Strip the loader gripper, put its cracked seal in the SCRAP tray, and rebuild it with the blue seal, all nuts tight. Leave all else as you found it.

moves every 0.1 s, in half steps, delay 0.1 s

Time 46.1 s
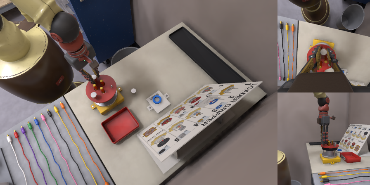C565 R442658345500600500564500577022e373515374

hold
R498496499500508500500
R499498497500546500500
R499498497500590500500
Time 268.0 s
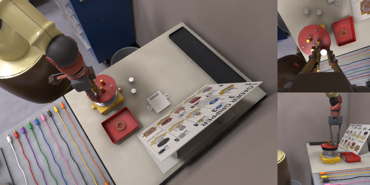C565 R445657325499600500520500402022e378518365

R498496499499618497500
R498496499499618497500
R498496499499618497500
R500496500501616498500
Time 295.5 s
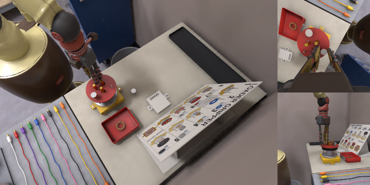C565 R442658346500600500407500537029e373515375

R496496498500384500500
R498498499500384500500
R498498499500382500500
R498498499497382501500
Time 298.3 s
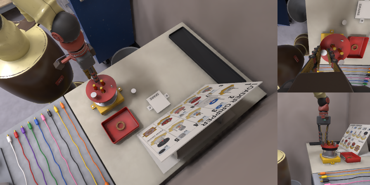C565 R443658346499600500555501417022e373515374

R496496500501618498500
R496496500501618498500
R496496500501618498500
R497496501501618498500
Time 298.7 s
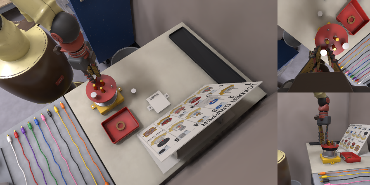C565 R443658345500600500474500404022e373515374

R497496503501618498500
R497496503501618498500
R497496503501616498500
R498496504501616498500
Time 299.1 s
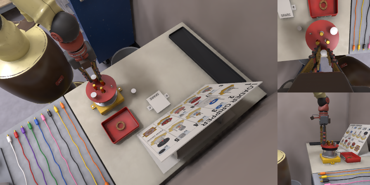C565 R442658345500600499410500456022e373515375

R498496504501618498500
R498496504501618498500
R499496502502618496500
R499496502502618496500
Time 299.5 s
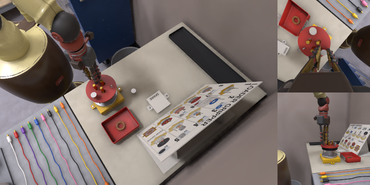C565 R442658345499600499408499538022e373515375

R501496503502618496500
R501496503501616498500
R501496503499616497500
R502496501499610497500
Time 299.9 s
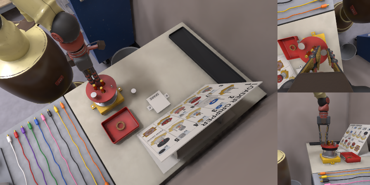C565 R442658345499600500467500594022e373515374

R502496501499572497500
R502496501499528497500
hold
hold
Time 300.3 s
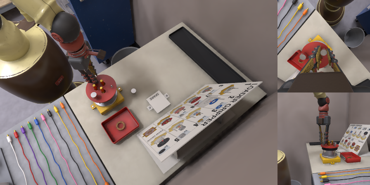C565 R442658346499600500509500600022e373515374

R502496501499498497510
R502496501499498497507
hold
hold
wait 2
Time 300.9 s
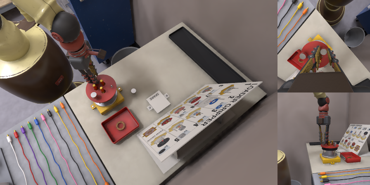C565 R443658346499600500509500600029e373515374

R494496498500474500500
R493498497500430500500
R494498499500396500500
R496498500500384500500
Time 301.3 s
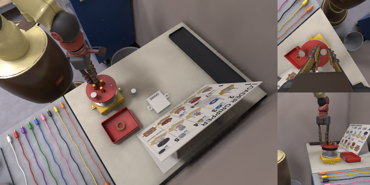C565 R442658346500600500487500599029e373515375

R498496499500382500500
R496496498500382500500
R496496498500382500500
R496498498499384502500
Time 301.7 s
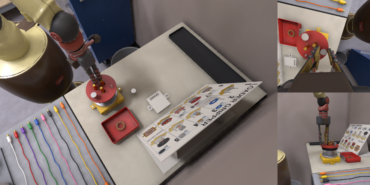C565 R442658346500600500417500556029e372515375

R498498499497384501500
R498498499500382500500
R496496498500382500500
R496496498500382500500
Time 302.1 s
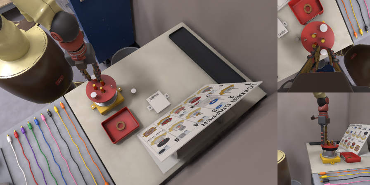C565 R442658346500600500403500475029e373515375

R497496501500382500500
R497498501499384502500
R498498499498384499500
R498498499498382499500
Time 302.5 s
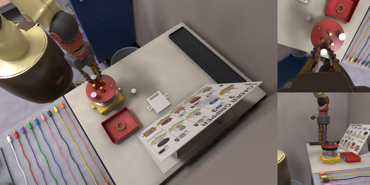C565 R442658346500600500455500411029e373515375

R496496498500382500500
R496496498499382502500
R496496498499382502500
R498498499500382500500
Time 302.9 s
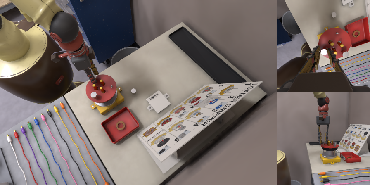C565 R442658346500600500537500407029e373515374

R498498499500384500500
R498498499498384499500
R496496498498408499471
R496496498500452500500
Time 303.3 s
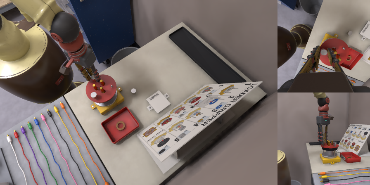C565 R442658346500600500594500466029e373515374

hold
hold
hold
hold
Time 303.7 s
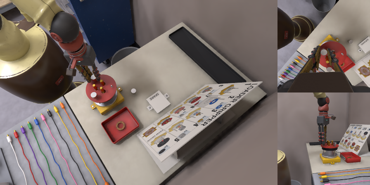C565 R442658345500600500599500487024e373515374

hold
hold
hold
hold
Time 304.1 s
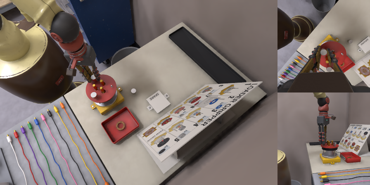C565 R442658346500600500599500486022e373515374

R496496500500526500500
R496496500500570500500
R496496500501604498500
R496496500501616498500
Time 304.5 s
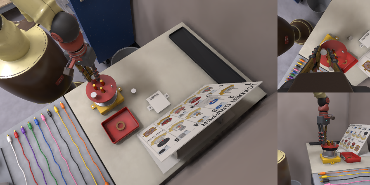C565 R442658345500600500594500465022e373515375

R496496500501618498500
R496496500501620498500
R496496500501620498500
R496496500501620498500
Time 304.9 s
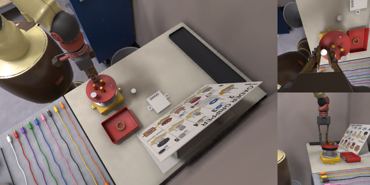C565 R442658345500600500537500407022e373515375

R496496500501618498500
R496496500501618498500
R496496500501620498500
R496496500501620498500
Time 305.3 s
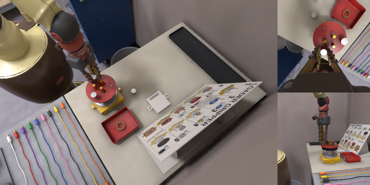C565 R442658345500600500455500411022e373515375

R496496500501620498500
R496496500501618498500
R496496500501618498500
R497496501502620496500
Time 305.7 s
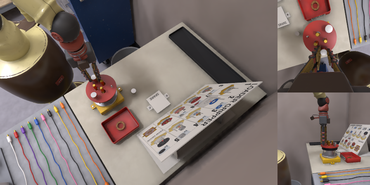C565 R442658345499600499403499475022e373515375

R497496501502620496500
R496496500502618496500
R496496500501618498500
R496496500501620498500
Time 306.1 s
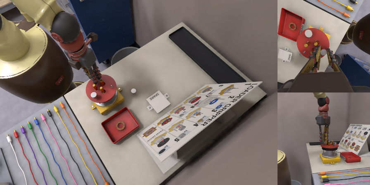C565 R442658346499600500417499556022e373515374

R496496500501620498500
R496496500501620498500
R496496500501594498500
R496496500500548500500
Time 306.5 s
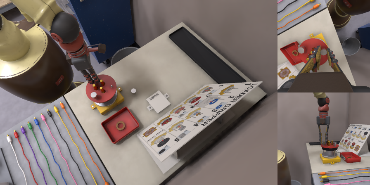C565 R442658346500600500487500599022e373515374

R496496500500514500500
hold
hold
R496496500500502500510
R496496500500502500507
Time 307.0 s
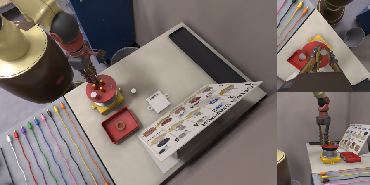C565 R442658346500600500508500600022e373515374

R496496500500500500500
hold
hold
hold
